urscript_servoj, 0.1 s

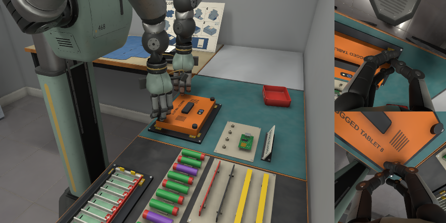R joints 119 20 -124 135 -56 2 -118, 354 -99 53, 3 -1 -100, 73 -68 3, 9, tips 0 -11 144, 23 -5 142, 0 16 148, -23 -5 142. L joints 106 28 -111 134 -70 1 121, 356 100 53, 0 -2 -100, -30 95 -2, 9, tips 0 11 144, 23 8 141, 0 -16 147, -23 5 141. Torso joints 662. Base. Camera 669 -722 467, -36 79 -50, 91 41 -1
servoj([2.0788, 0.3442, -2.1723, 2.3628, -0.9703, 0.0412, -2.0678]) # right
rq_move(237) # right
set_thumb([0.000, -0.011, 0.144]) # right
set_index([0.023, -0.005, 0.142]) # right
set_middle([0.000, 0.016, 0.148]) # right
set_ring([-0.023, -0.005, 0.142]) # right
servoj([1.8533, 0.4806, -1.9294, 2.3342, -1.2202, 0.0225, 2.1168]) # left
rq_move(237) # left
set_thumb([0.000, 0.011, 0.144]) # left
set_index([0.023, 0.008, 0.141]) # left
set_middle([0.000, -0.016, 0.147]) # left
set_ring([-0.023, 0.005, 0.141]) # left
set_torso([0.662])
set_base([0.000, 0.000, 0.0000])

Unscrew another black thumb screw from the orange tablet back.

servoj([2.1028, 0.3425, -2.2059, 2.3654, -0.9270, 0.0384, -2.5659]) # right
rq_move(255) # right
set_thumb([0.000, 0.003, 0.138]) # right
set_index([0.023, -0.004, 0.142]) # right
set_middle([0.000, -0.001, 0.142]) # right
set_ring([-0.023, -0.004, 0.142]) # right
servoj([1.8346, 0.4669, -1.9085, 2.3319, -1.2482, 0.0099, 2.6205]) # left
rq_move(255) # left
set_thumb([0.000, -0.002, 0.138]) # left
set_middle([0.000, -0.001, 0.141]) # left
set_base([0.000, 0.000, 0.0003])
